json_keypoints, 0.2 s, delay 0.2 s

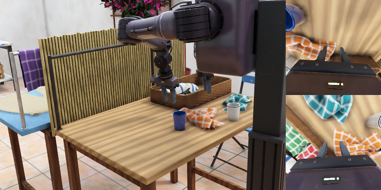R 339 -357 100, -9 -6 -99, -73 68 3, 41. L 431 -150 90, -1 -20 -98, 99 -13 2, 42. Camera -448 1068 583, 62 -72 -29, -77 -64 -5
{"right": {"points": [350.4, -349.2, 219.6, 361.5, -377.2, 99.6, 317.0, -336.0, 101.2]}, "left": {"points": [431.2, -126.8, 207.5, 461.4, -154.4, 90.4, 399.7, -146.2, 89.1]}}

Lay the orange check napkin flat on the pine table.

{"right": {"points": [321.2, -338.8, 190.3, 327.6, -369.8, 70.6, 295.5, -318.4, 70.9]}, "left": {"points": [419.3, -150.1, 186.1, 447.2, -177.1, 68.4, 385.5, -169.0, 68.4]}}
